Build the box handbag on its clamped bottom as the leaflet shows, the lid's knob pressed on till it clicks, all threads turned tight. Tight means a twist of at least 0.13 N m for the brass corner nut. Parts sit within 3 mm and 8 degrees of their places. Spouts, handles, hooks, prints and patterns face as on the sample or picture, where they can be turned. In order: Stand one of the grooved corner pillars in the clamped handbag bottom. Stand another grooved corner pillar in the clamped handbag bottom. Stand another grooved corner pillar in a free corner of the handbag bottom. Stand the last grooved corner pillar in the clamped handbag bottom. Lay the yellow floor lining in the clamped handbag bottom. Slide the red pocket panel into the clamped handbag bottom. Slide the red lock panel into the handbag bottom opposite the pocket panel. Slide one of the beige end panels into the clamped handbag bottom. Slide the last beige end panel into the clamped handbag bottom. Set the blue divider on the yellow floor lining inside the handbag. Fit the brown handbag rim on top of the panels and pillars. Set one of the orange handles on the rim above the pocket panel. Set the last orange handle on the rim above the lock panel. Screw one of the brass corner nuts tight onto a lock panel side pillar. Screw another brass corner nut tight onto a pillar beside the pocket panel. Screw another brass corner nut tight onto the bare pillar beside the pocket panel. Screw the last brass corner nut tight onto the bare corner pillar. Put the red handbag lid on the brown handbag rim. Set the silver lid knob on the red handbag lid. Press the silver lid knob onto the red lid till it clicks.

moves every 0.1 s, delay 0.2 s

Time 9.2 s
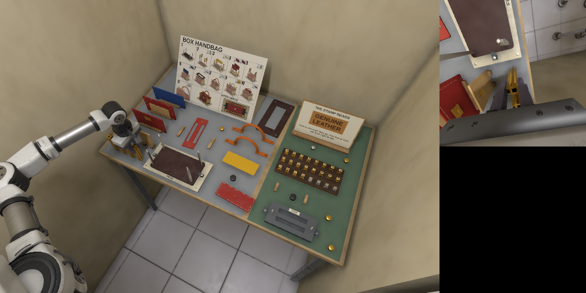C557 R401728403500600500455500411021e340664337

R505440498500496500500
R511441494499491500500
R522449488499483500500
R532460483500475500500
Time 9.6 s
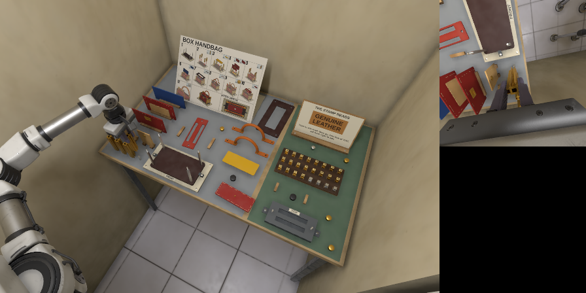C557 R403705402500600500460500408021e342652336

R544476478500467500500
R552488474499460500500
R557495472499457500500
R557496472500456500500
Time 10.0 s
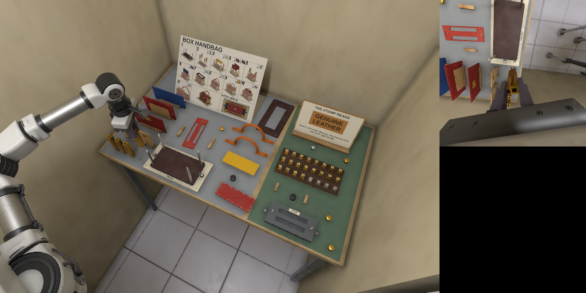C557 R419694393500600500503500400021e349642339

R557497472500456499500
R555497472500456499500e530493514
R550497474500460499500e529500515
R543498478500466499500e528499513
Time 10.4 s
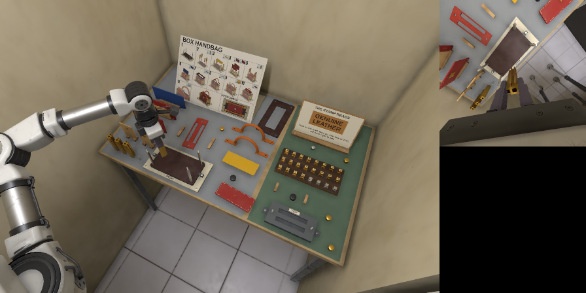C557 R442692381499600500560500420021e361636343

R533500483499473500500e523495508
R525502487499480500500e518503508
R515508493500488500500e509515509
R507512497500494500500e503516507
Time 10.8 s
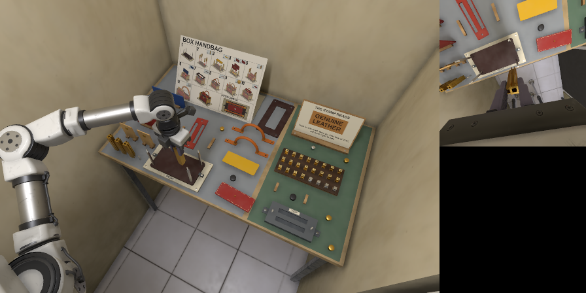C557 R456692374499600500585500448021e369635347

R502510499
hold
hold
hold
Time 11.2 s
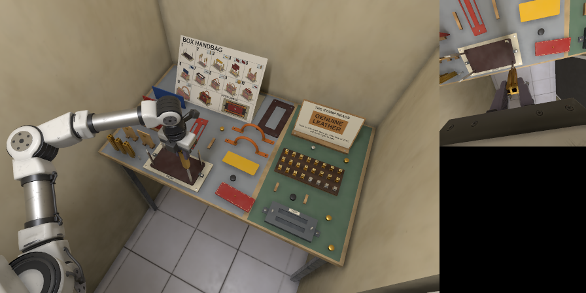C557 R459696373499600500589500455021e372640350

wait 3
R499503502
R498507503501499500500
R498511503
R499512501
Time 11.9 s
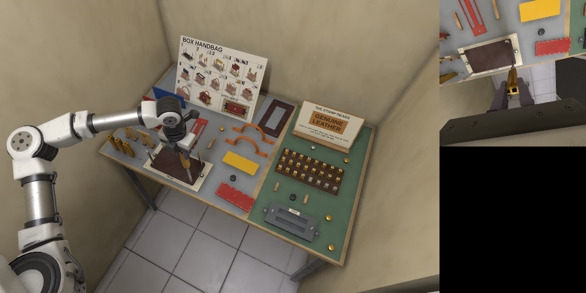C557 R459696373499600500589500455021e372640350

R500513500
R500512500
R500508499
hold
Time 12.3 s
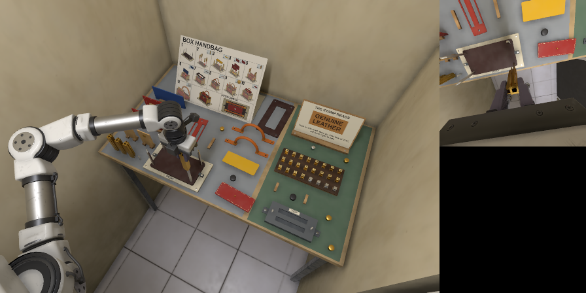C557 R458702374499600501590501455021e371643350

hold
hold
R500509501
R500519501
R500530500
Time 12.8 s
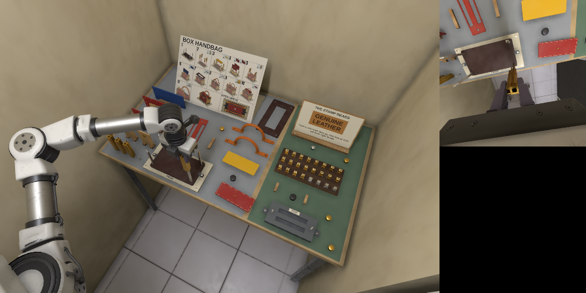C557 R458703373500600501589501455021e371644350

R500534500
R500536500
R500534500
R499527500
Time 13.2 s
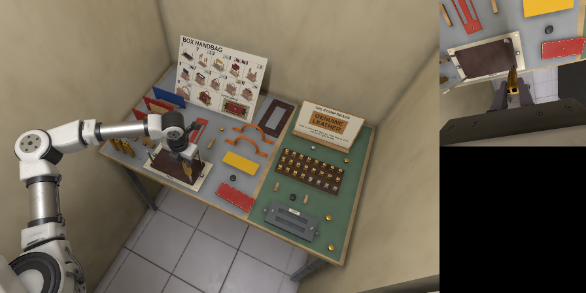C557 R458715373500600500589500455021e371650352

R499519500
R499512501
R500509501
R499505501
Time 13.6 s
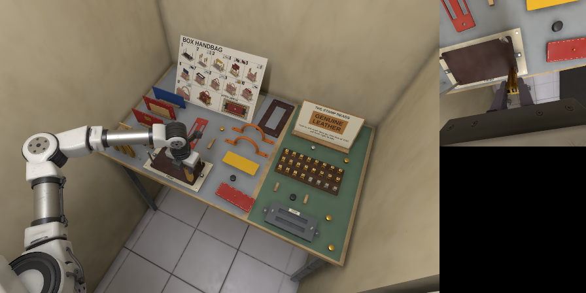C557 R458725373500600500589501455021e372654353

hold
hold
R499501500500500500511
hold
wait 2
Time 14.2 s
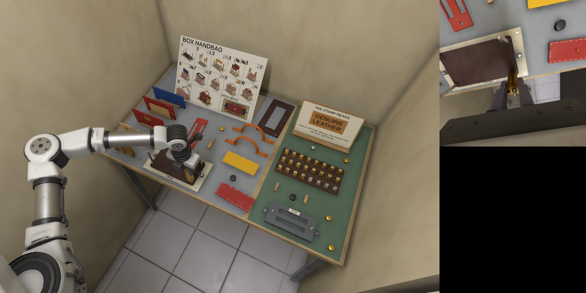C557 R458727373500600500589501455021e372654353

hold
hold
hold
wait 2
R500489500
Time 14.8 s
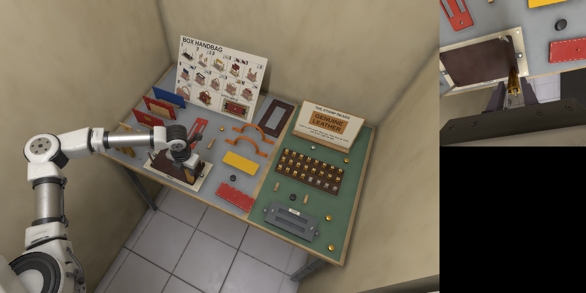C557 R458727373500600500589501455032e372654353

R500476500
R498461501500498500500
R494454503500496500506
R484460508500490500500
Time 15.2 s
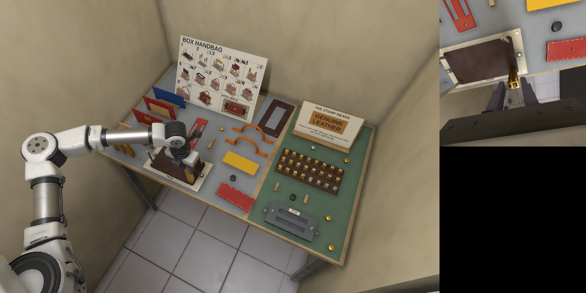C557 R458721373500600500589501455032e371652352

R474474513500483500500
R461491520499474500500
R452502524499468500500e468501485
R445508527500464500500
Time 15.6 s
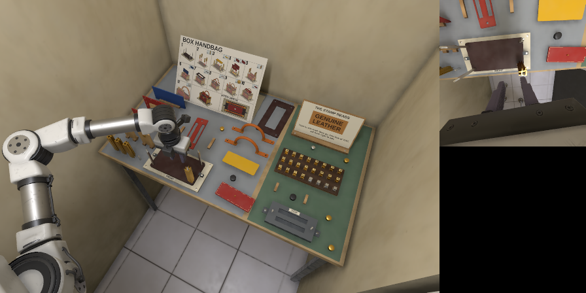C557 R448707378500600500597500477038e364643347

R444510528500463500500
R444511528500463500500
R444511528500463500500
R443511528500463500500
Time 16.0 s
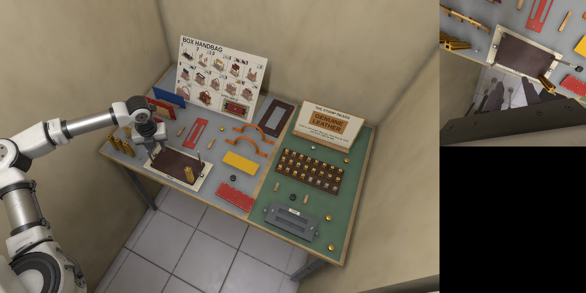C557 R426710390500600500596500529038e351645341

R444510528500464500500
R448509525500466501500
R454508522500470501500
R464508518500476500500
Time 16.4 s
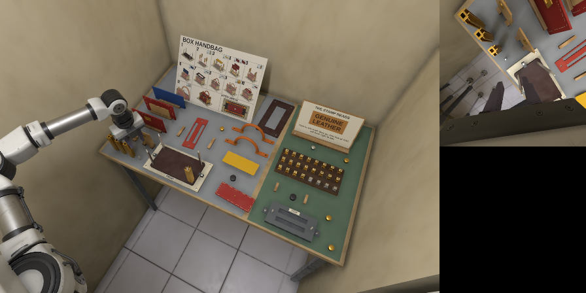C557 R406714400500600500573500568038e345645336

R472510514500482500500
R484513508501489500500
R493514504501495501500
R499510501
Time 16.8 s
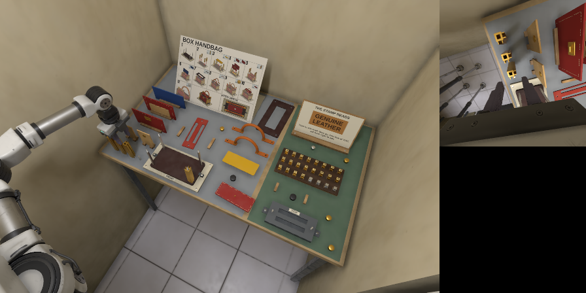C557 R392719407500600500547500588038e341648334

hold
hold
hold
R500500500
hold
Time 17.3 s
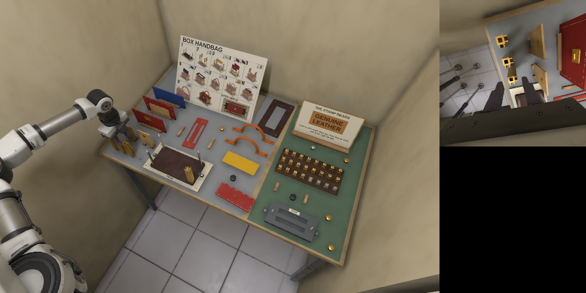C557 R391721408499600500546500589038e341649335

hold
R500507500
R501514499499500499500
R501520499
R500522500
R500519500
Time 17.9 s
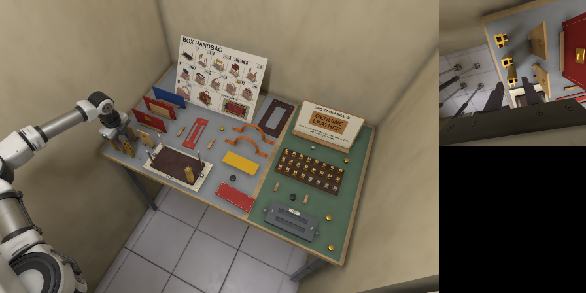C557 R392725408500600499546501589038e341650335

R500515500
R500508500
hold
R500500500
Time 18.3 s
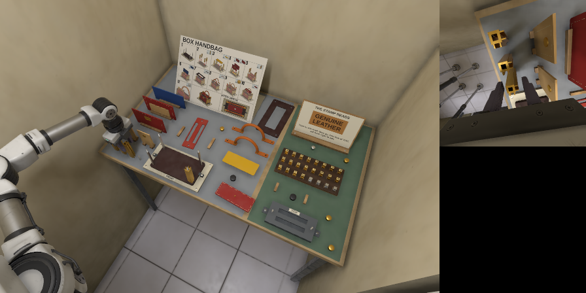C557 R391732408500600499546501589038e341654336

R500500500500499500462
hold
hold
hold
hold
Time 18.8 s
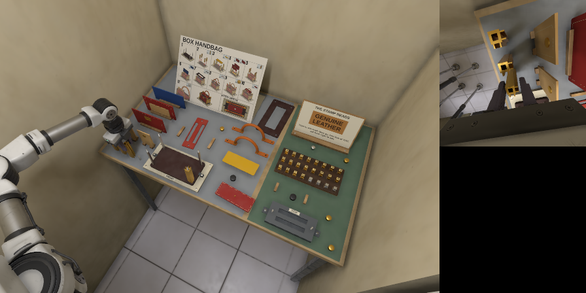C557 R392732408500600499545501589021e341654336

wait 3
R500490500
R500478500e499493498
R500461500
R501450499
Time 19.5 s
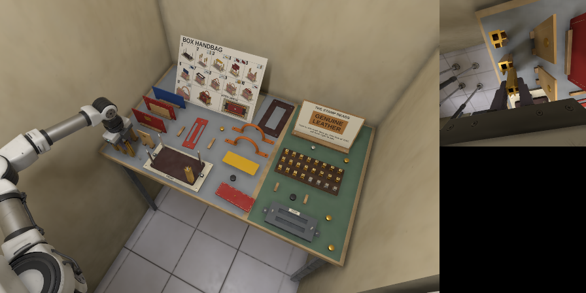C557 R391728408500600499545501589021e341653335

R507444496
R515445492
R528452486
R538461481
